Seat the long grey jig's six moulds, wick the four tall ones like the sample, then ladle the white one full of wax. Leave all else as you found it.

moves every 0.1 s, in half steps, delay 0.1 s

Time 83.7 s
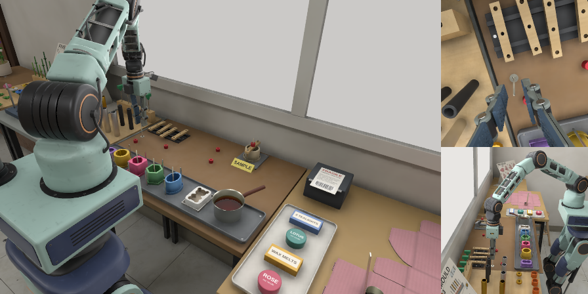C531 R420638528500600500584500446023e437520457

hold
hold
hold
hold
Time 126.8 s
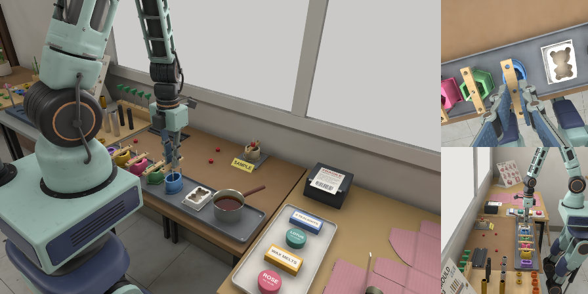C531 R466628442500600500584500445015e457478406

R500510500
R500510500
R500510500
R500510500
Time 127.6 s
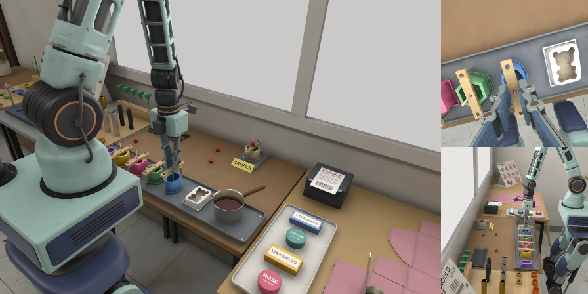C531 R466633442500600500584500445015e459481410

R500510500
R500512500
R500512500
R500510500
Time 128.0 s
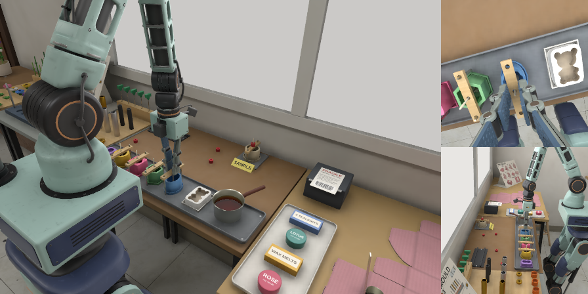C531 R466635442500600500584500445015e460482413

R500510500
R500510500
R500510500
R500510500
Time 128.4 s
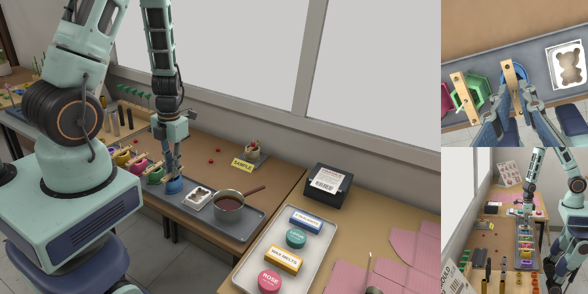C531 R466637442500600500584500445015e460484415

R500510500
R502510500
hold
hold
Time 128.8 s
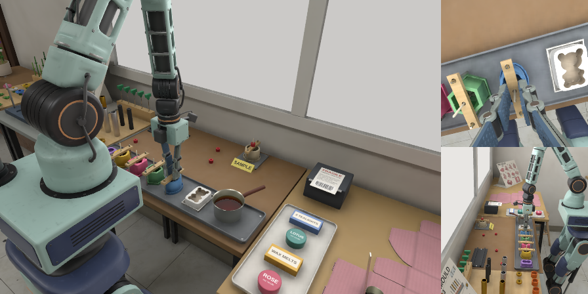C531 R466640442500600500584500445015e461485418

hold
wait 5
R500500502500500500515
hold
hold
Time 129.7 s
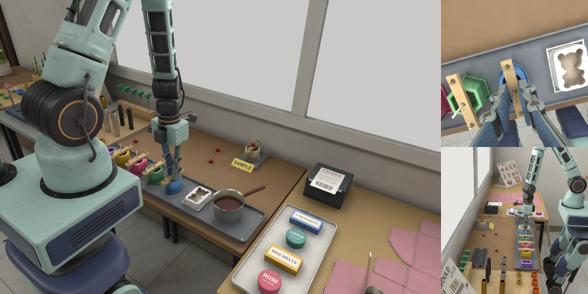C531 R466640442500600500584500445018e461485418

hold
R498494500
R498482500
R500466500
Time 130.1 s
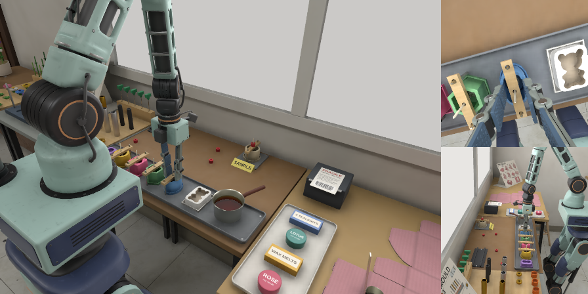C531 R466639442500600500584500445030e461485417

R502454502
R512456517500498500508
R525472541500496500500
R536492564500494500500
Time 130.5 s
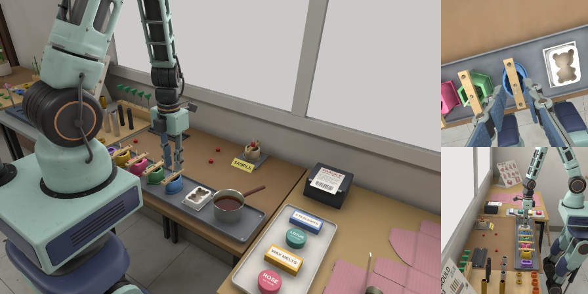C531 R467630444501600500584500446030e459480409

R543508578498494500500
R548516585500494500500
R548522585500492500500
R548522583500492500500
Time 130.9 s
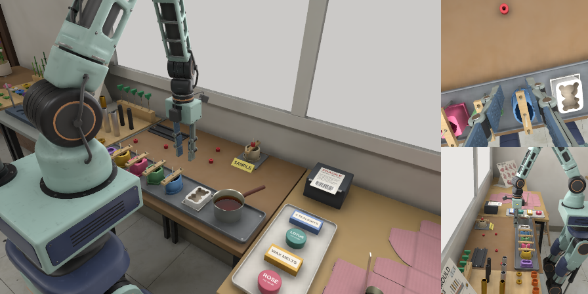C531 R476631460500600499586500449038e465486415

R548524585502494500500
R550524585502494500500
R548522583502492498500
R548522583502492498500
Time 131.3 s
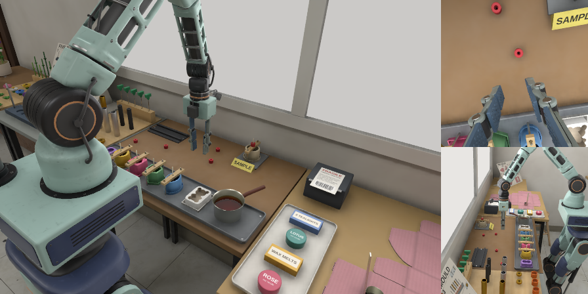C531 R486636478499600499589500454038e474497425

R546522583502494498500e530564537
R543522580502494500500e528564535
R538518566502494500500e518556530
R528514551
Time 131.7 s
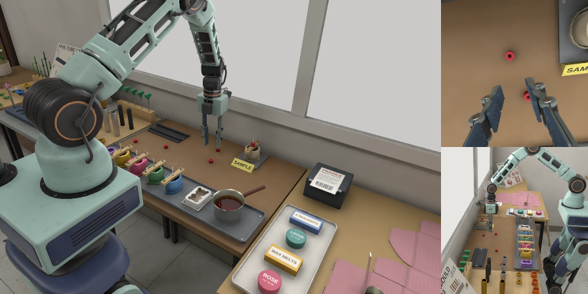C531 R496641496500600499591500459038e480511434

R518508532502498498500
R510504517502498498500
R505502507
hold
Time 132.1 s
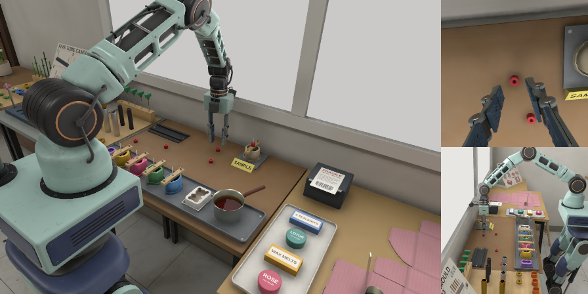C531 R500643504500600499592500461038e481518438

R500500500
hold
R500506500500500500494
R500518500
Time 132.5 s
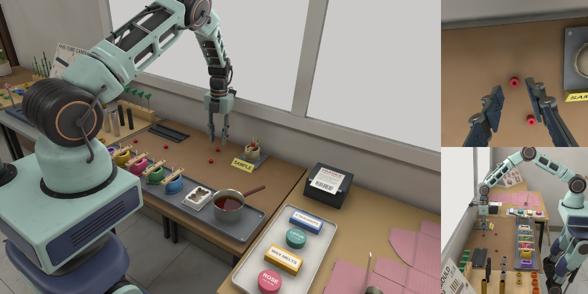C531 R500643504500600500592500461038e481518438

R500528500
R500534500
R500532500
R500524500
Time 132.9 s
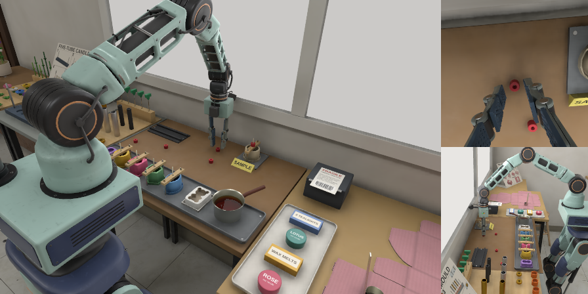C531 R500648504500600499592500461032e482522439

R502512500
hold
hold
R500500500500500500477
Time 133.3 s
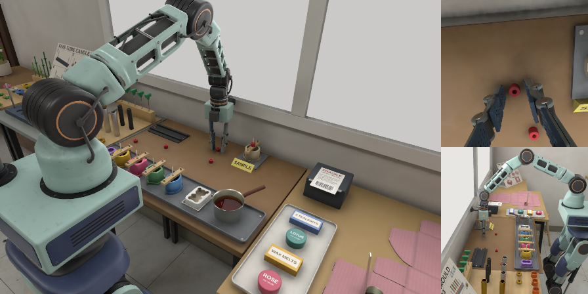C531 R501652504500600500592500461032e482524440

hold
hold
hold
hold
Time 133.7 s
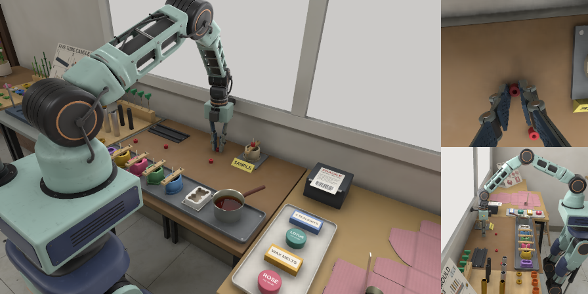C531 R501652504500600500592500461016e482524440

hold
hold
hold
R498484498
R494468497
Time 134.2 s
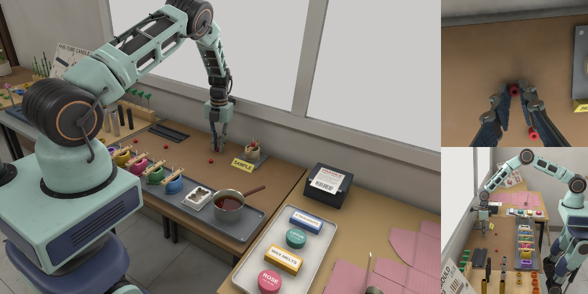C531 R501651504500600500592500461016e482523440

R472456485
R448452472
R427454460
R414462454
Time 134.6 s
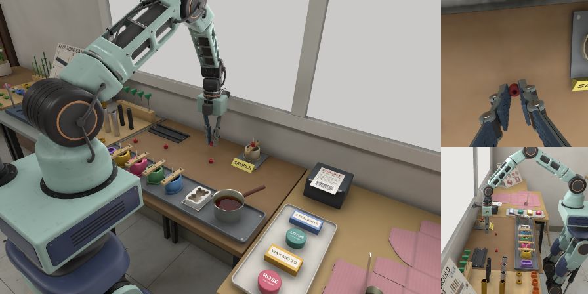C531 R493642500501600500592499461016e479514437

R410472452
R408476450
R408476450
R408476450e457454477
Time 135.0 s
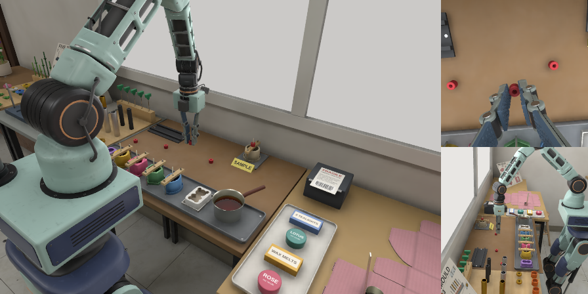C531 R473636489501600500592499461016e468500432

R408476452e457456475
R408476450e453458475
R408476450
R408476452
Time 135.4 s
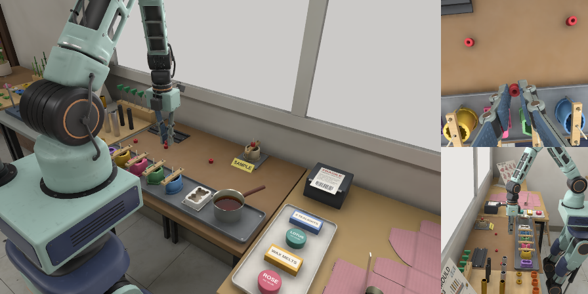C531 R453630478501600500592499461016e457490427

R419478457
R431482464
R451488474
R470494483
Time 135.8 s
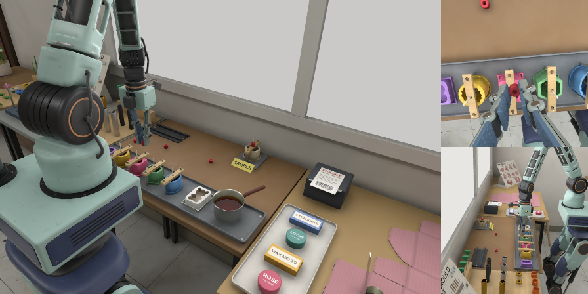C531 R436626469501600500592499461016e446483421

R487498493
hold
hold
R497502492
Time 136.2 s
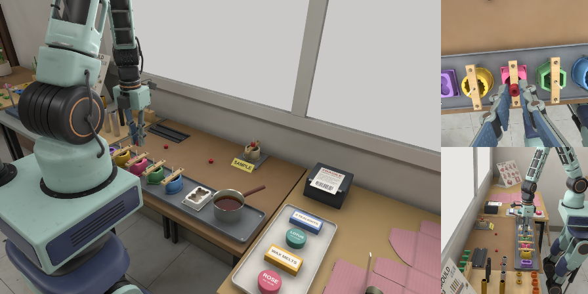C531 R433625467500600499592499461016e445482420

R494506483
R494508481502500500500
R494510485
R497510490
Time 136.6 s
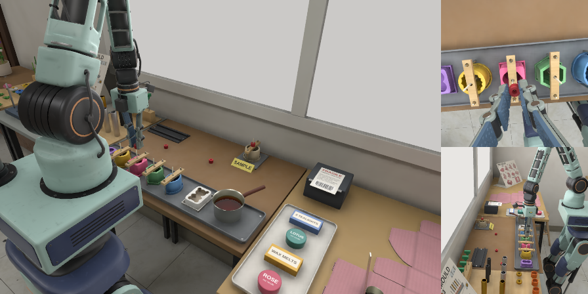C531 R432627464500600500592500461016e444481420

R499508494
R500504498
hold
hold
R500502500
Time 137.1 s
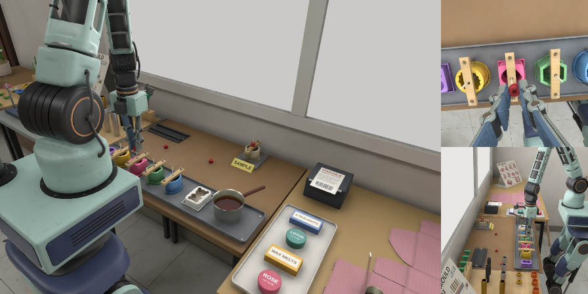C531 R432628463500600500592500461016e443481420

R500506500
R500508500
R500510500
R500510500
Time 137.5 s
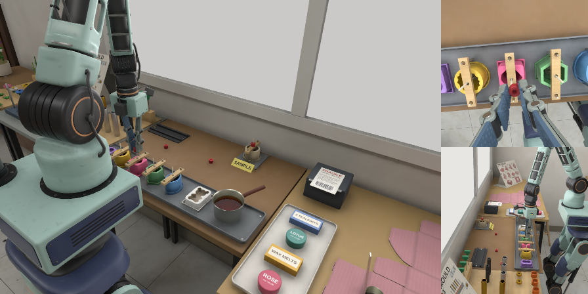C531 R432629463500600500592500461016e443482421

R500512500
R498514502
R498516504
R500516504
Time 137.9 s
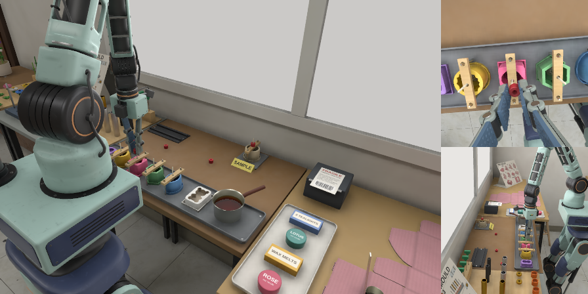C531 R431631463500600500592500461016e443483423

R500498498
hold
hold
hold
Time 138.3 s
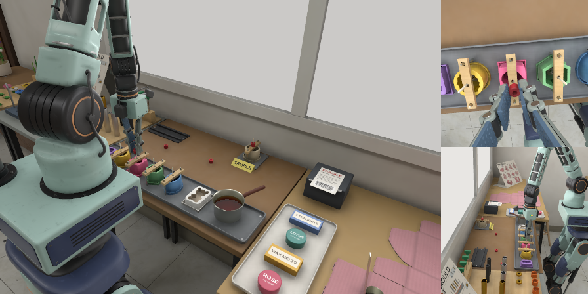C531 R431631463500600500592500461016e443483423

hold
R502500500
R502502498
R502506500
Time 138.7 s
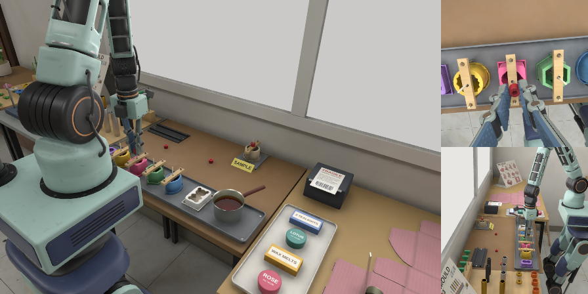C531 R432631463500600500592500461016e443483423

R500508500
R500510500
R500512500
R500512502
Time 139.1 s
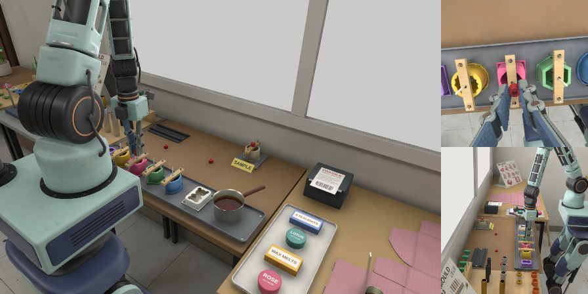C531 R432632463500600500592500461016e443484424

R500512502
R500512500
R500514500
R500514500
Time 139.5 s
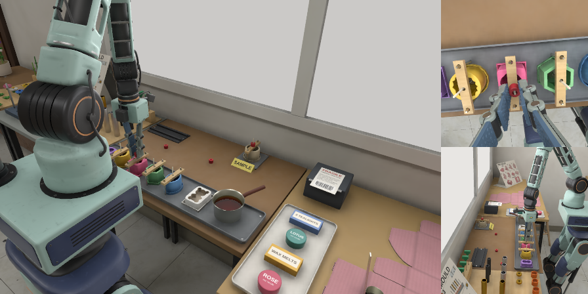C531 R432635463500600500592500461016e443485426

R500512500
R500512500
R500512500
R500512502
